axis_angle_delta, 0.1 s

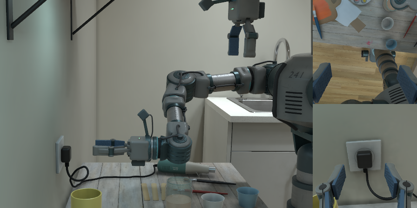R 663 49 189, 99 -10 1, -10 -99 -2, 61. L 330 195 444, 0 0 -100, 0 -100 0, 96. Camera 678 1127 475, -15 -98 -15, -99 15 2

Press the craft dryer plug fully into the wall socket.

right position: -1.1 0.2 1.0; rotation: -0.17 -0.34 -0.92 0.3
left position: 0.0 0.0 0.0; rotation: 0.76 -0.65 0.02 0.1
